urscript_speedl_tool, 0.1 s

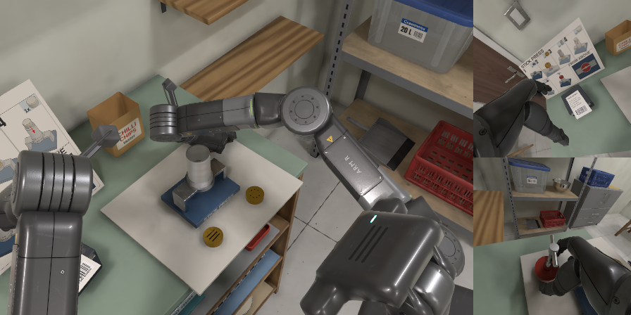R -57 822 770, -8 91 41, 98 0 19, 67, tips 15 6 124, 23 88 125, 7 88 125, -10 40 66, -21 39 60. L -273 560 337, 0 100 0, 87 0 -49, 96, tips 15 12 123, 21 -106 124, 4 -106 125, -13 -107 122, -28 -104 102. Base. Camera 858, 1 76 65, 100 -2 0

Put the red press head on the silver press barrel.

speedl(in_tool([-0.001, 0.004, 0.012, 0.00, 0.00, 0.00]), a=5) # right
rq_move(77) # right
set_thumb([0.000, 0.000, 0.000]) # right
set_index([0.000, 0.000, 0.000]) # right
set_middle([0.000, 0.000, 0.000]) # right
set_ring([0.000, 0.000, 0.000]) # right
set_little([0.000, 0.000, 0.000]) # right
speedl(in_tool([0.000, 0.000, 0.000, 0.00, 0.00, 0.00]), a=5) # left
rq_move(0) # left
set_thumb([0.000, 0.000, 0.000]) # left
set_index([0.000, 0.000, 0.000]) # left
set_middle([0.000, 0.000, 0.000]) # left
set_ring([0.000, 0.000, 0.000]) # left
set_little([0.000, 0.000, 0.000]) # left
set_base([0.000, 0.000, 0.00])
